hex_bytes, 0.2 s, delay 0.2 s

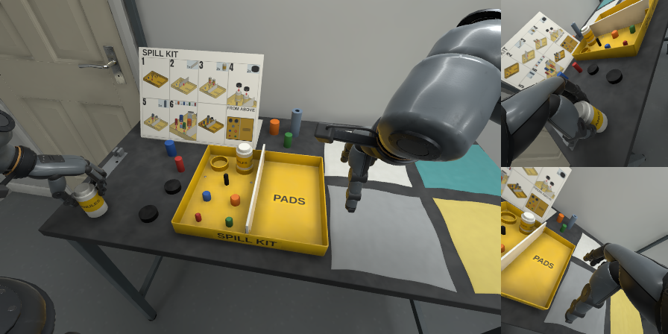R 181 308 295, 0 100 0, 30 0 96, 96, tips 17 -13 122, 29 106 123, 6 107 125, -18 107 121. L -398 452 378, 0 100 0, -70 0 -71, 41, tips 16 -16 123, 26 -73 125, 6 -74 125, -14 -67 121. Base. Head 17 43. Camera 522, 0 69 73, 100 0 0

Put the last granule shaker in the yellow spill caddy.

8008008008008008000008008008008008008008008008008008008008027E46A2800800800B8680080D80D800800800800800800800800800800800800800800
